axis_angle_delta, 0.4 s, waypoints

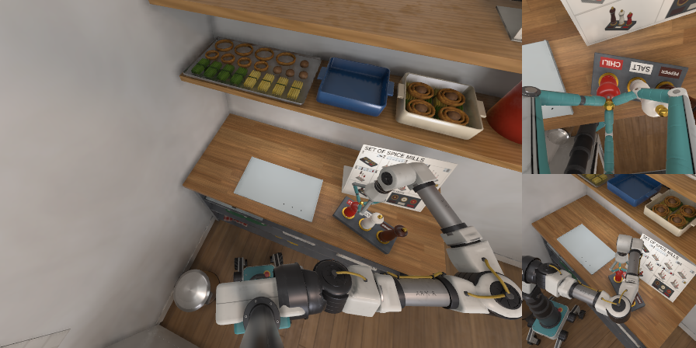R 325 -502 150, 0 -1 -100, -92 -38 1, 13, tips 0 -12 167, 11 6 167, -11 7 167. Base. Camera 66 -18 1009, 48 -4 -87, -10 -100 -1

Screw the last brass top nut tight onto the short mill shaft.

position: 0.0 0.0 -1.4; rotation: 0.01 -1.00 0.00 0.4; gripper: 0.0; thumb: 0.0 0.5 -0.2; index: -0.7 -0.5 -0.5; middle: 0.7 -0.4 -0.4
base: 0.0 0.0 0.0
